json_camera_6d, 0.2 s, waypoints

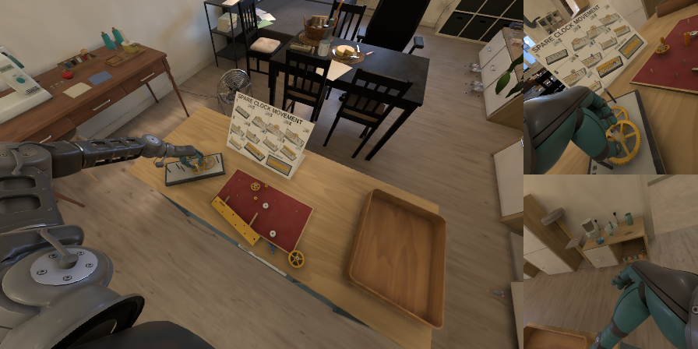R 503 528 258, 26 -37 89, 83 56 -1, 96, tips 15 -12 123, 21 106 124, 4 106 125, -13 107 122. L -332 -53 873, 10 51 86, -86 48 -18, 29, tips 15 -26 124, 24 -69 125, 6 -69 125, -10 -41 63. Base. Head 36 59. Camera 788, 0 -52 -85
{"right": {"position": [0.503, 0.528, 0.258], "rotation": [0.501, -0.740, -0.449, 0.826, 0.564, -0.007], "gripper": 0.096, "thumb": [0.015, -0.012, 0.123], "index": [0.021, 0.106, 0.124], "middle": [0.004, 0.106, 0.125], "ring": [-0.013, 0.107, 0.122]}, "left": {"position": [-0.332, -0.053, 0.873], "rotation": [0.503, 0.716, -0.484, -0.858, 0.479, -0.185], "gripper": 0.029, "thumb": [0.015, -0.026, 0.124], "index": [0.024, -0.069, 0.125], "middle": [0.006, -0.069, 0.125], "ring": [-0.010, -0.041, 0.063]}, "base": [0.000, 0.000, 0.000], "head": [0.629, 1.024]}

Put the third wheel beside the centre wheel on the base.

{"right": {"position": [0.503, 0.528, 0.258], "rotation": [0.501, -0.740, -0.448, 0.826, 0.564, -0.007], "gripper": 0.096, "thumb": [0.015, -0.012, 0.123], "index": [0.021, 0.106, 0.124], "middle": [0.004, 0.106, 0.125], "ring": [-0.013, 0.107, 0.122]}, "left": {"position": [-0.332, -0.053, 0.873], "rotation": [0.504, 0.716, -0.484, -0.858, 0.479, -0.185], "gripper": 0.028, "thumb": [0.015, -0.026, 0.124], "index": [0.024, -0.068, 0.126], "middle": [0.006, -0.068, 0.125], "ring": [-0.010, -0.040, 0.066]}, "base": [0.000, 0.000, 0.000], "head": [0.628, 1.024]}
